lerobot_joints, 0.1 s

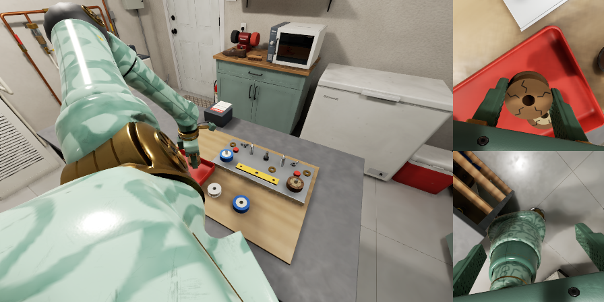R joints 79 46 -80 124 -139 117 -142, 374 -172 164, 0 0 -100, 0 -100 0, 110. L joints 28 114 -76 112 110 -42 -5, 190 575 72, 1 -1 -100, -22 -98 0, 49. Torso joints 392. Base. Head 64 42. Camera 84 75 575, 32 66 -68, 90 -44 0
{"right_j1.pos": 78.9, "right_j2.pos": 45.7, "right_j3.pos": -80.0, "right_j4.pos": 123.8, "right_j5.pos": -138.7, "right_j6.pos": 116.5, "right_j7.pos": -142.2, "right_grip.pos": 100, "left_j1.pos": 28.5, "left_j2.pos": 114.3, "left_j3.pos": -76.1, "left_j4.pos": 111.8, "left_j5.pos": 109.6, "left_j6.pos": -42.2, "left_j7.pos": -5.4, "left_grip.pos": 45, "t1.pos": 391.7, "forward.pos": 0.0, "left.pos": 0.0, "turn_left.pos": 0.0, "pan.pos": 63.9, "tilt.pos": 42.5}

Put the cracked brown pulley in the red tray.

{"right_j1.pos": 78.9, "right_j2.pos": 45.8, "right_j3.pos": -80.0, "right_j4.pos": 123.9, "right_j5.pos": -138.8, "right_j6.pos": 116.5, "right_j7.pos": -142.2, "right_grip.pos": 100, "left_j1.pos": 27.9, "left_j2.pos": 113.2, "left_j3.pos": -77.6, "left_j4.pos": 111.2, "left_j5.pos": 107.8, "left_j6.pos": -39.7, "left_j7.pos": -4.1, "left_grip.pos": 36, "t1.pos": 391.7, "forward.pos": 0.0, "left.pos": 0.0, "turn_left.pos": 0.0, "pan.pos": 63.8, "tilt.pos": 42.5}
